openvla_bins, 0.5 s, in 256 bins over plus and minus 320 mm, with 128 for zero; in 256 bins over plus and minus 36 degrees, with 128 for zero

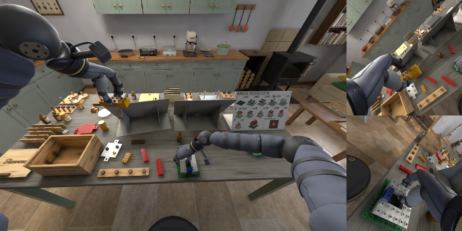R 54 273 667, -1 75 66, -99 7 -8, 25, tips 15 26 124, 23 67 125, 6 66 125, -10 42 56, -22 42 51. L -202 -57 394, 0 73 68, -14 68 -72, 25, tips 15 -26 125, 24 -66 124, 7 -66 125, -10 -43 56, -22 -42 51. Base. Head 0 43. Camera 710, 0 -73 -68

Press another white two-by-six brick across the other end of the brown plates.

128 132 132 128 128 128 28 128 128 128 128 128 128 128 128 128 128 128 128 128 128 128 128 128 128 128 128 128 28 128 128 128 128 128 128 128 128 128 128 128 128 128 128 128 128 128 128 128 128
